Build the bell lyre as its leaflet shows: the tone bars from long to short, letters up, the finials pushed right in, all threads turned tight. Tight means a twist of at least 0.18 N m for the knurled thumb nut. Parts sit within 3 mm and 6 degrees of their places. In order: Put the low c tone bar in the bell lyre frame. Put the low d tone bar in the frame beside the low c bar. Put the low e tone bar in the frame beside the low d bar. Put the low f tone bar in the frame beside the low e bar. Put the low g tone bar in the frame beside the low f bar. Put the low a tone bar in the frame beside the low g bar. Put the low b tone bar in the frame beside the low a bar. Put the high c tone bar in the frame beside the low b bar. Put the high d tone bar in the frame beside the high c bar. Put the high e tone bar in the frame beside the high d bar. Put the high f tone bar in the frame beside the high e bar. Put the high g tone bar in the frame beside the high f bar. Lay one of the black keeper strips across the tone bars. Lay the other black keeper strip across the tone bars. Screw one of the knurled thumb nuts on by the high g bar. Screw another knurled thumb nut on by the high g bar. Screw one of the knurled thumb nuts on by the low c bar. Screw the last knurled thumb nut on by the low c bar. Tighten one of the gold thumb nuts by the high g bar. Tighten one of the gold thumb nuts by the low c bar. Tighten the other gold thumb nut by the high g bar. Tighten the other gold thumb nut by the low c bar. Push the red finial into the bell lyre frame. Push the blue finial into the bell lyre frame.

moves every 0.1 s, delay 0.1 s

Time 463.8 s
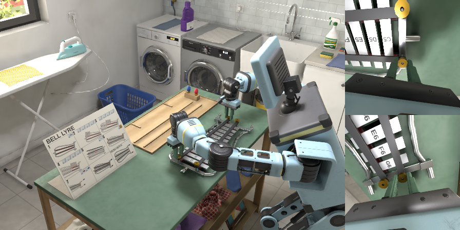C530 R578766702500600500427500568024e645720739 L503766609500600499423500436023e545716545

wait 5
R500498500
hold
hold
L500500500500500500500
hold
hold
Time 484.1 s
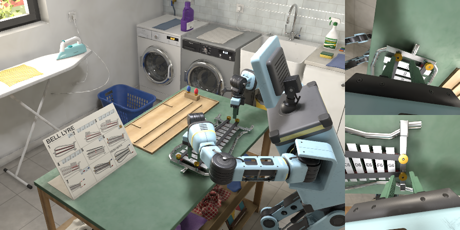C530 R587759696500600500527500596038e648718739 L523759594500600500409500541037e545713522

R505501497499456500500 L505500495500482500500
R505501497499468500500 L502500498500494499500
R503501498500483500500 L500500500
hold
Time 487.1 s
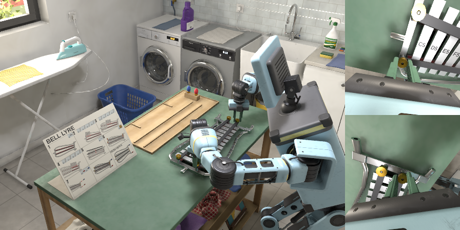C530 R589766695500600500599500487024e652718739 L525766593500600499563501577023e545717519

R498499498500555500500 L500499501500555500500
R498499499500556500500 L500499501500556500500
R498499499500556500500 L500499501500556500500
R497499499501556500500 L500499501500556500500
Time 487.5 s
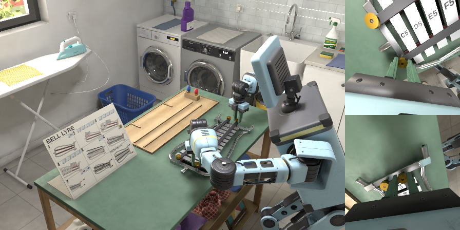C530 R590766695501600500557499418024e652717739 L525767593500600499600500505023e545717520

R497499499501556500500 L500499501500556500500e500497500
R497499500501555501500 L500499501500555500500
R497499500501555501500 L500499501500555500500
R497499500501555501500 L500499501500556500500
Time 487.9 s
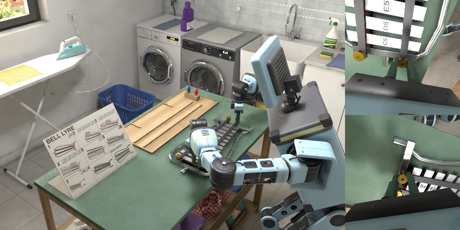C530 R590766694501600499468500405024e652718739 L525767593499600499563500422023e545717519

R497499501501556501500 L500499501500556500500
R497499501502556500500 L500499501500556500500
R497499501502556500500 L500499501500556500500
R498499501501556500500 L500499501500556500500
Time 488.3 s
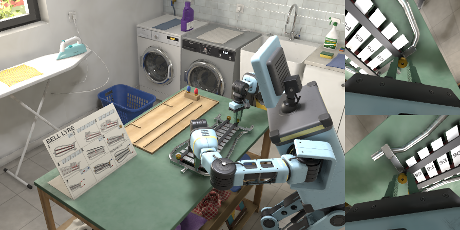C530 R589766694501600500408500460024e651718739 L525767593500600500484500401023e545718519

R498499501501556500500 L500499501500556500500
R498499502501556500500 L500499501500556500500e500496500
R499499502501552500500 L500499501500551500500
R499499501501533500500 L500499501500532500500
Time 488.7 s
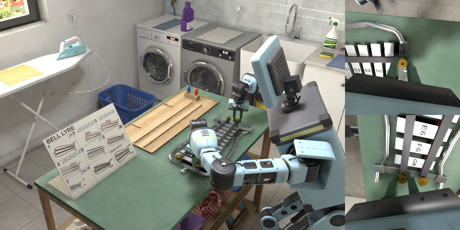C530 R589766694500600499409500541024e652718739 L525767593500600500417500445023e545717519

R499499501501512500500 L500499501500512500500
hold
hold
R499499501500477500513 L500499501500477500513
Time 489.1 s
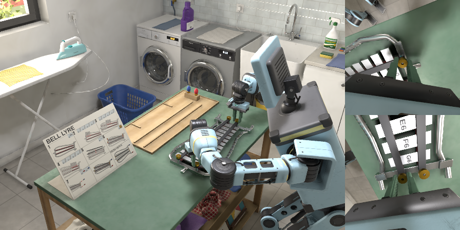C530 R589766694500600500419500558024e651718739 L525767593500600500408500462023e545717519

R499499501500453500500 L500499501500453500500
R499499501500444500500 L500499501500444500500
R500500500500444500500 L500500500500444500500
R501500500499444500500 L500500499500444500500
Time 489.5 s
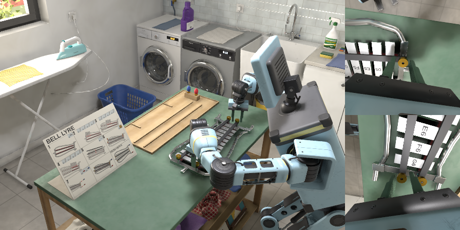C530 R589766694500600500400500497037e651719739 L525766593500600500450500413036e545717520

R501500500499445501500 L500500499500445500500
R500500500499445501500 L500500500500445500500e500497500
R500500500500445501500 L500500500500445500500
R500500500500444500500 L500500500500444500500
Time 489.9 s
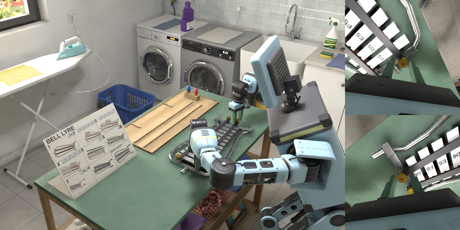C530 R589766694500600500435500424037e651718739 L525766593500600499530500405036e545717520

R500500500500444500500 L500501500500444500500
R500500500499445500500 L500500500501445500500
R500500500499445500500 L500500500501444500500
R500500500499445501500 L500500500500444500500
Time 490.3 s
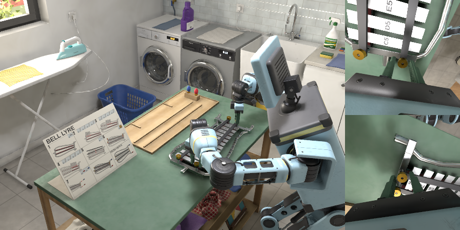C530 R589766694500600500503500400037e651718739 L525766593500600500586500449036e545717520

R500500500499444501500 L500500500500445500500e500496500
R500500500500444501500 L500500500500445500500
R500500500500445500500 L500499500500445500500
R500500500499445500500 L500500500500445500500
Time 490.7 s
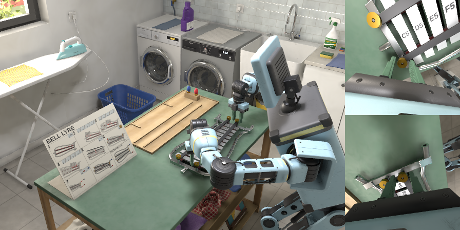C530 R589766694500600500582500443037e651718739 L525766593500600500592501539036e545717520

R500500500499444500500 L500500500500444500500
R500500500500444501500 L500500500500444500500
R500500500500445501500 L500500500500444500500
R500500500499445500500 L500500500501445500500
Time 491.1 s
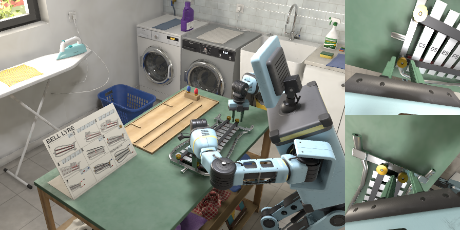C530 R589766694500600500599500512037e651718739 L525766593500600499542501591036e545717520

R500500500499445500500 L500500500501445500500e500497499
R500500500500444500500 L500500500500444500500
R500500500500444500500 L500500500500445500500
R500500500499444500500 L500500500500445499500
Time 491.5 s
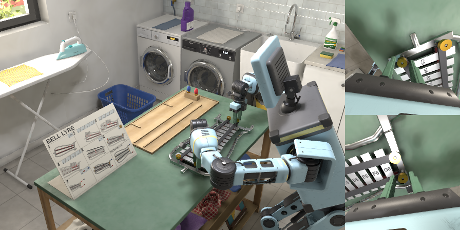C530 R589766694500600500548500587037e651719739 L525766593499600500451500587036e545717519

R500500500499445500500 L500500500500445499500
R500500500500445501500 L500500500500444500500
R500500500500449501500 L500500500500448500500
R500500500500468500500 L500500500500468500500
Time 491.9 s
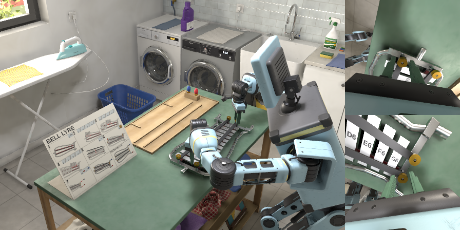C530 R589766694500600500469500595037e651718739 L525766593500600500403500524036e545717520

R500500500500488500500 L500500500500488500500
hold
hold
R500500500500524500483 L500500500500524500483
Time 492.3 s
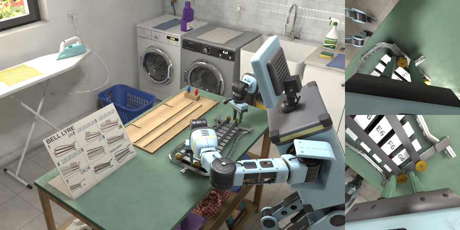C530 R589766694500600500451500587037e651718739 L525766593500600500400500504036e545718520

R500500500500547499500 L500500500500547500500
R500500500500555499500 L500500500500555500500
R500500500501555500500 L500500500500555500500
R500500500501555500500 L500500500500556500500
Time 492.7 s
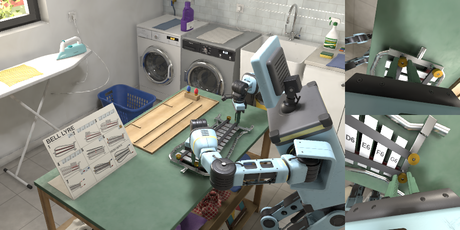C530 R589766694500600500514500599024e651719739 L525766593500600500423500564023e545718520

R500500500500556500493 L500500500500556500493
R500500500500556500504 L499500500500555501504
R500500499500555499500 L499500501500555501500
R499500499500555499500 L499500501500556500500
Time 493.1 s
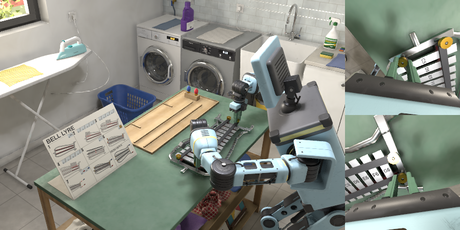C530 R589766695500600500583500556024e652718739 L525766593500600500496500600023e545718519

R499500499500556499500 L499500501500556500500e500496500
R499499499500556500500 L499500501500556501500
R499499499500555500500 L499500501500555501500
R499499499501556500500 L500500502500556500500
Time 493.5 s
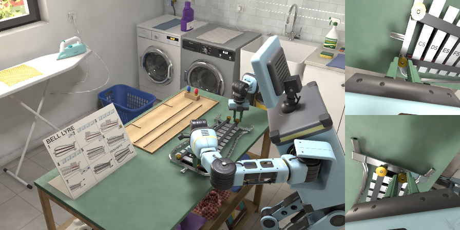C530 R589766695500600500599500487024e652718739 L525766593500600499564501577023e545717519

R498499499501556500500 L500499502500556500500
R498499499500556500500 L500499502501556500500
R498499499500556500500 L500499502501556500500
R498499499500556500500 L500499502501556500500
